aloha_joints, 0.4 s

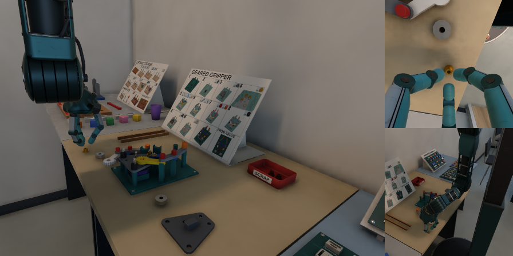R joints -76 -9 108 -41 -105 -87, 203 206 41, 0 -1 -100, -90 44 -1, 17, tips 0 -17 152, 14 8 152, -14 8 152. Torso joints 771. Base. Camera -57 -486 318, 71 64 -31, 69 -72 7
[-1.330, -0.155, 1.890, -0.716, -1.837, -1.521, 0.11, 0.000, -0.017, 0.152, 0.014, 0.008, 0.152, -0.014, 0.008, 0.152, 0.771, 0.000, 0.000, 0.000]

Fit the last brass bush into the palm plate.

[-1.322, -0.162, 1.850, -0.697, -1.790, -1.489, 0.16, 0.000, -0.021, 0.152, 0.017, 0.010, 0.152, -0.017, 0.010, 0.152, 0.771, 0.000, 0.000, 0.000]
